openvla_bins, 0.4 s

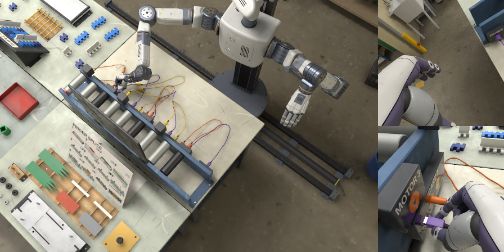R -405 -205 2071, -38 73 57, -72 -62 31, 2, tips 13 35 123, 16 59 125, 7 45 62, -10 43 56, -22 42 51. L 441 -61 1590, 3 38 92, 52 -80 31, 96, tips 15 12 123, 21 -106 124, 4 -106 125, -13 -107 122, -28 -104 102. Base. Camera 1880, -3 -38 -93

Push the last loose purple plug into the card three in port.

127 131 127 128 130 137 0 129 128 128 128 128 128 128 128 128 128 128 128 128 128 128 128 128 128 128 128 128 255 128 128 128 128 128 128 128 128 128 128 128 128 128 128 128 128 128 128
